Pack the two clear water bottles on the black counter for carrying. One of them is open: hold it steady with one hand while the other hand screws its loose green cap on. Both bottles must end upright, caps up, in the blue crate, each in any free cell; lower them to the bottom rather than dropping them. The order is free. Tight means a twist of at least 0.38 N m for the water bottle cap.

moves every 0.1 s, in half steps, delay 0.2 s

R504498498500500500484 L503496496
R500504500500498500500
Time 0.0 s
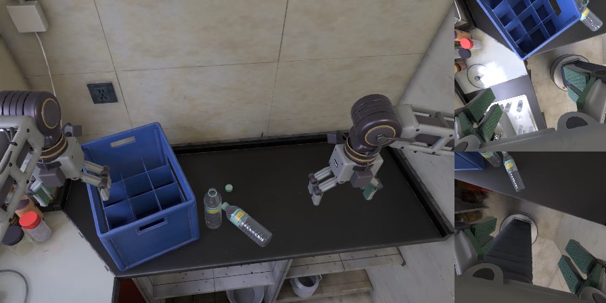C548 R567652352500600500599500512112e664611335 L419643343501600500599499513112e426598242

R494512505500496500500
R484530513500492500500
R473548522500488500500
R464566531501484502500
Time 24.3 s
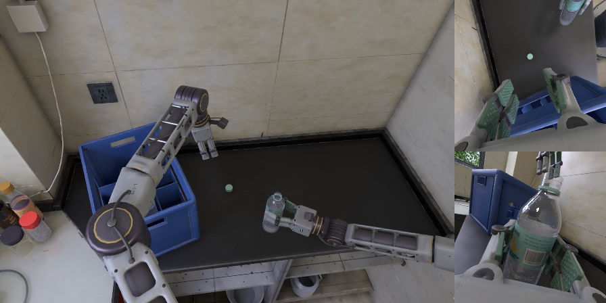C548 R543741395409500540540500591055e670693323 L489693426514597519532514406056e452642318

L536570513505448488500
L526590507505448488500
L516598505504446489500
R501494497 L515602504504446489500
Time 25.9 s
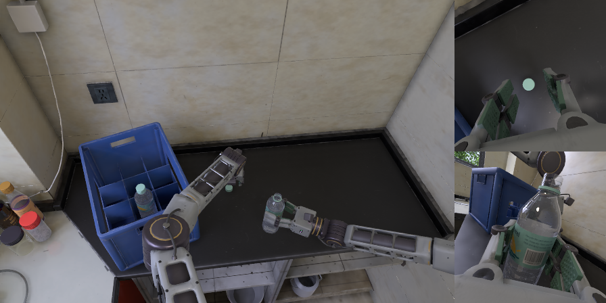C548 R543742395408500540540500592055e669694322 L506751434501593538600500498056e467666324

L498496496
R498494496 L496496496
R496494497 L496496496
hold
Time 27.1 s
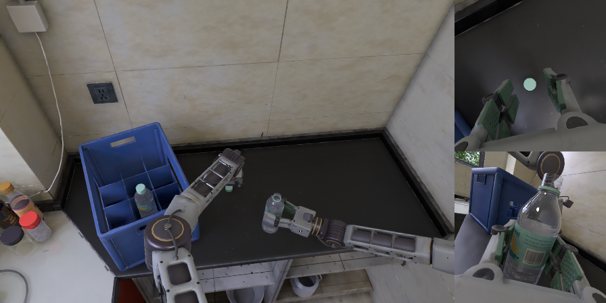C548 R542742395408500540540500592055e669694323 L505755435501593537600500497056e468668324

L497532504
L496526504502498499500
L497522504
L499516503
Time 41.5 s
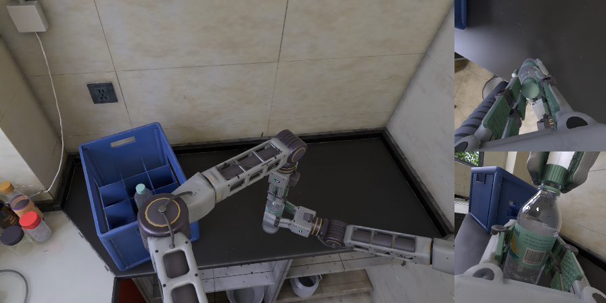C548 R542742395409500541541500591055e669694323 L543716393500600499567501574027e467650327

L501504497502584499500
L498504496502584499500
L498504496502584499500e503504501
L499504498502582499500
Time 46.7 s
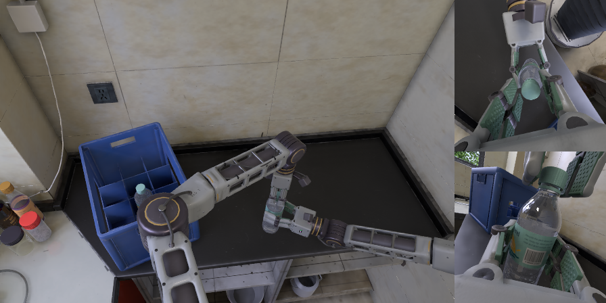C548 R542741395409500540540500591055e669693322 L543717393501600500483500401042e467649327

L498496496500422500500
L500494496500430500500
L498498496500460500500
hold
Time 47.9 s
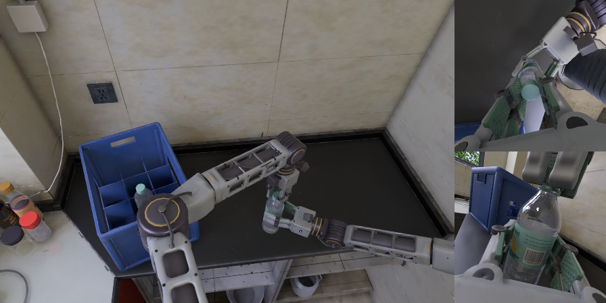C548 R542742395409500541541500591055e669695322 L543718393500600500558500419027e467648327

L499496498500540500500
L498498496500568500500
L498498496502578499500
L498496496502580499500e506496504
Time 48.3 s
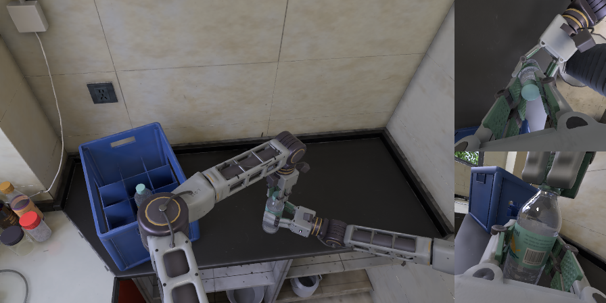C548 R542742395409500541541500591055e669695322 L543718393500600500540499409027e467649327

L499496498501578502500
L499496498501578502500
L498498496502580499500
L499496498502578499500
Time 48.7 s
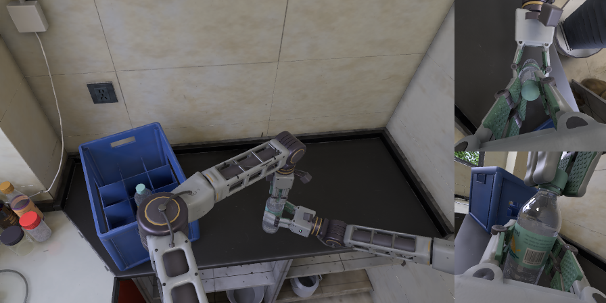C548 R542742395409500541541500591055e669694323 L543718393500600500481500402027e467648327

L499496498501578502500e508498503
L499496498503580501500
L499496498502580499500
L499496498500578500500e508500503
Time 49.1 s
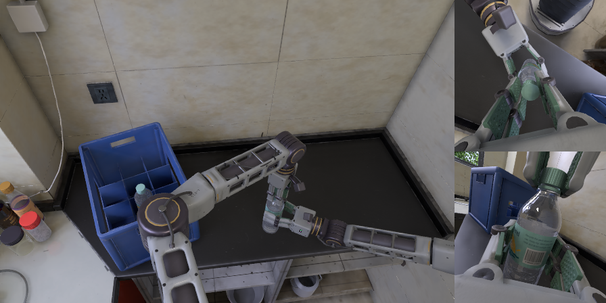C548 R542742395409500541541500591055e669694323 L543718393500600499428500430027e467649327

L499496498502578499500
R500494496501498502500 L501496497504580498500
L499498498502582499500e506498504
L501496497501562502500
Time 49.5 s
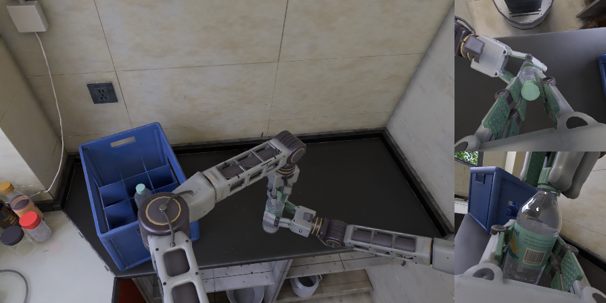C548 R542741395409500541541500591056e669694322 L543718393500600499402500482027e467649327

L501496497503530501500
hold
R497496495
L498496496
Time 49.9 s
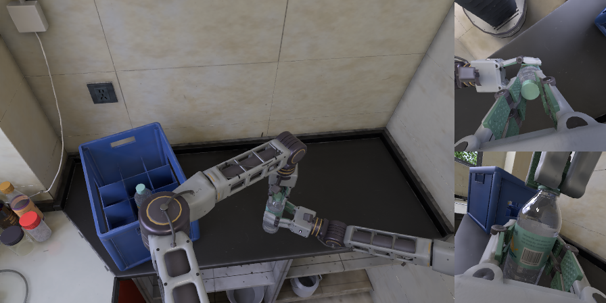C548 R543742395409500542542500591056e669695322 L544718393500600500401500515027e467648327

L498496496500518500500
L498496496500542500500
L499496498500558500500
L499494498500562500500
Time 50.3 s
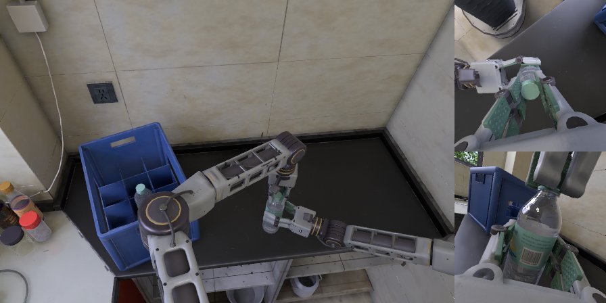C548 R542742395409500542542500591056e669695322 L543718393500600499403500524026e467648327

L501494497500548500500
L498494496501524502500
hold
hold
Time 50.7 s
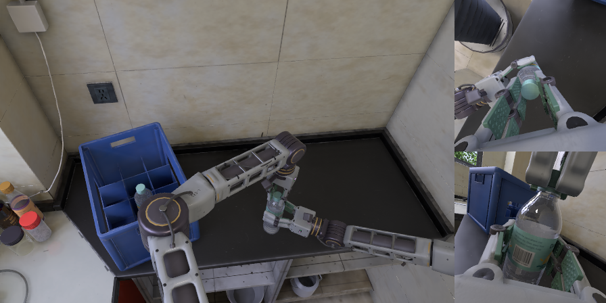C548 R542741395409500542542500591057e669695322 L543718393500600499416501555027e467649327

L499494498501502502515
hold
hold
L498498496500502500500
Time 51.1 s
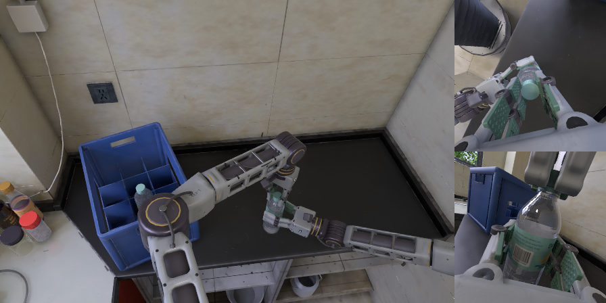C548 R542741395409499541541500591055e669695322 L543718393500600499418500557038e467649327

hold
L499498498500480500500e505494502
L501498497500446500500
L501496497500426500500
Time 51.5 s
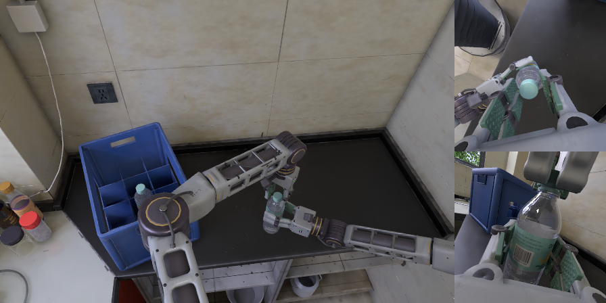C548 R542741395408499540540500592055e669694323 L543718393500600499417500556042e467648327

L498498496500422500500
L498498496500420500500
L498496496500422500500e505502502
L499496498500422500500
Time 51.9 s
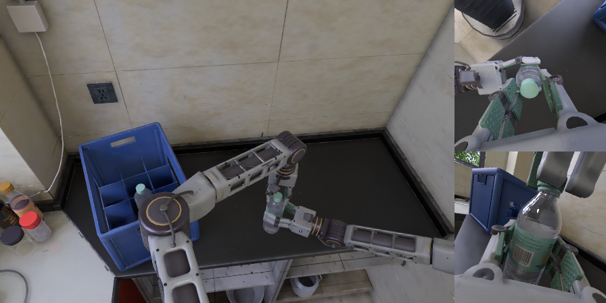C548 R542741395408499540540500592055e669694323 L543718393500600499400500505042e467649327

L499496498500424500500e505498502
L500502496500448500500
hold
L499496498500496500500
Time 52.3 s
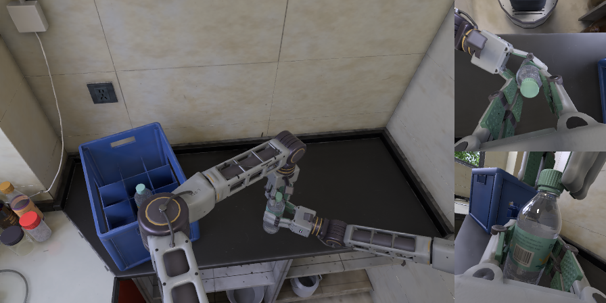C548 R542741395408500540540500592055e668693323 L543718393500600499413500450042e467648327

L498496496500500500460
L498496496500500500460
L498498496500500500460
hold
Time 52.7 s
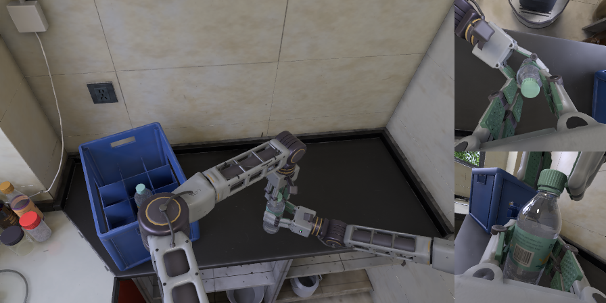C548 R542741395408500540540500592055e668693323 L543718393500600499415500447036e467648327

L499498498500502500500
L499498498500520500500
L499498498502544499500
L499498498502560499500
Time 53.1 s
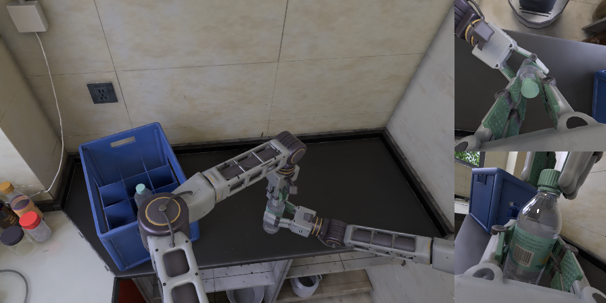C548 R542741395409500541541500591055e669694322 L543718393500600499414500448027e467649327

L498498496500560500500e506496504
L499498498500542500500
L499498498500520500500
L499498498
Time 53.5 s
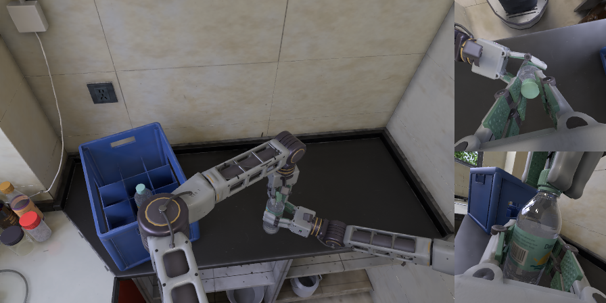C548 R542741395409500542542500591055e669695322 L543717393500600499401500484027e467648327

hold
R501498497502496499532
hold
hold
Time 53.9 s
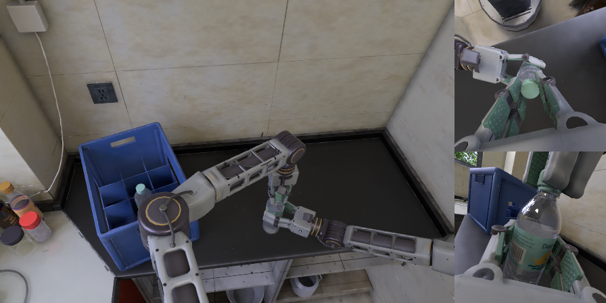C548 R542741395409500542542501591055e669695322 L543717393501600499401500488027e467648327

hold
hold
hold
hold
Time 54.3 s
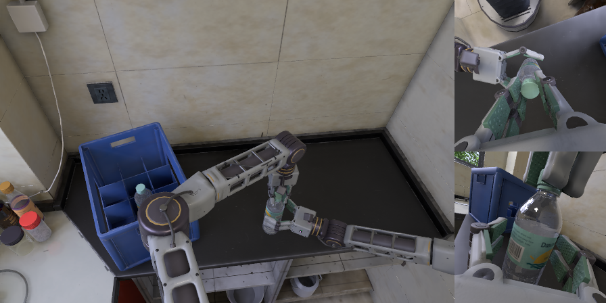C548 R542742395409500540540500591087e669694323 L543717393500600499401500489027e467648327

hold
R508496494
R517494489
R536490482
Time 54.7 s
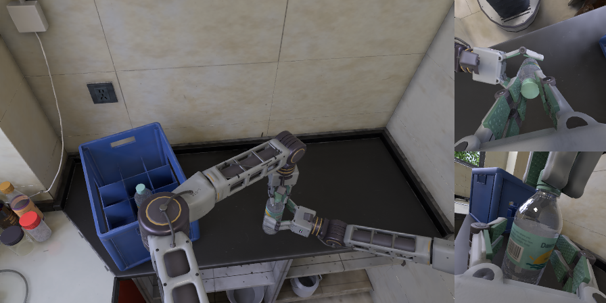C548 R543742395408500540540500592087e670694322 L543717393500600499401500489027e467648327

R552486474 L499496498
R569486467 L497488499502496499500
R576484464 L493474499502492499500
R570484467 L482448500502486499500
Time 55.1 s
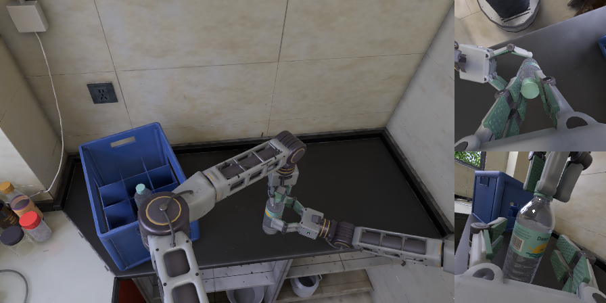C548 R552740390409500540540500591087e680690317 L543717393500600499401500489027e467648327

R559484470 L473424500500480500500
R538488478 L465404502500474500500
R522494486 L461394502500470500500e484454490
R508494494 L459392503500468500500e487454491
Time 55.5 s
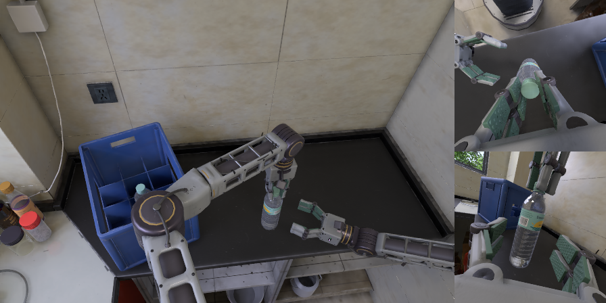C548 R567737384409500540540500591087e690684311 L539706394500600500403500476027e463643325

R501496497 L462394504500468500500e491456491
L462394504500468500500
L461394502500468500500
L459392503500468500500
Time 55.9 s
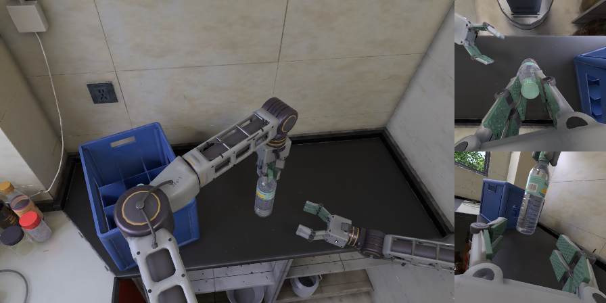C548 R569737383408500540540500592087e691683311 L531684395500600500411500454027e459633322

L459394503500468500500e504458494
L459398503500468500500e504456491
L456402502500468500500e504460491
L448416504500466500500e502468490
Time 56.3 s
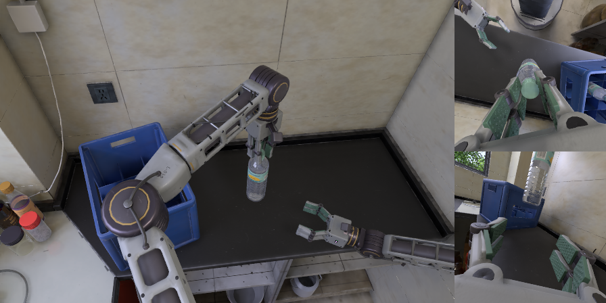C548 R569737383408500540540500592087e691683311 L522661397501600499426500433027e458623320

L437428505500462500500e497474490
L423448508501460502500e488486486
L412464508501458502500e483492484
L402478509500456500500e480494483
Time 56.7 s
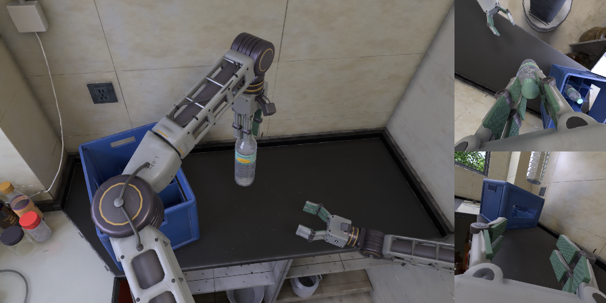C548 R569737383408500540540500592087e691683311 L510645398501600499447500415027e456618316

L397486509500454500500e480496483
L394490509500454500500
L394492509501454502500
L397490509501454502500
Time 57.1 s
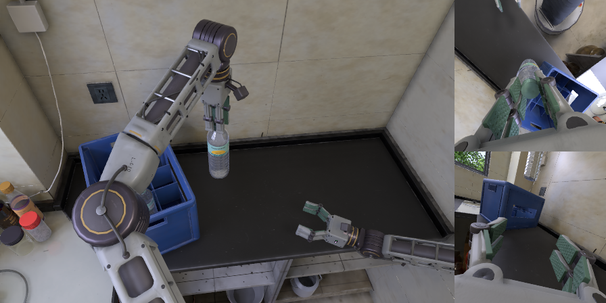C548 R568737383408500540540500592087e691683311 L488642401501600500479500402027e450617312

L396490512500452500500
L398494511500454500500e504494498
L402500509501456502500
L419512508501462502500
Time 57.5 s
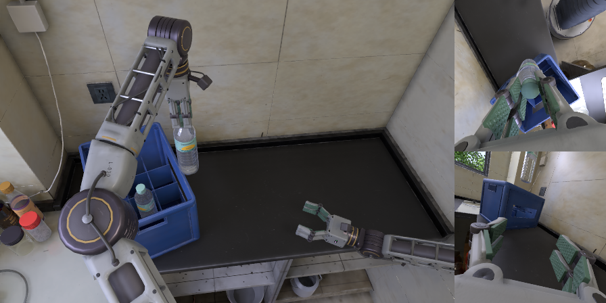C548 R568737383408500540540500592087e691683311 L464641404501600499515499401027e447617310

L439530504501472502500
L461556502501482502500
L478574500500490500500
L494576496500496500500
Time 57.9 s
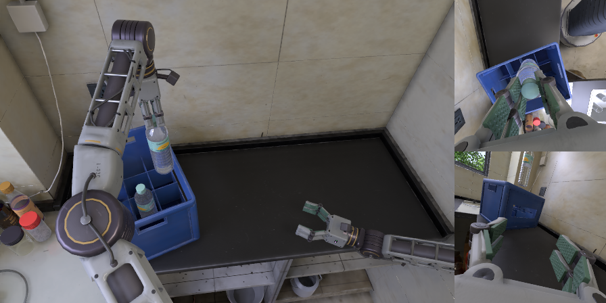C548 R568737383408500540540500592087e691683311 L447647407500600500540500408027e444621309

L500568496e487528497
R503496496 L504548496e495520498
L504524496e502510504
L504506496
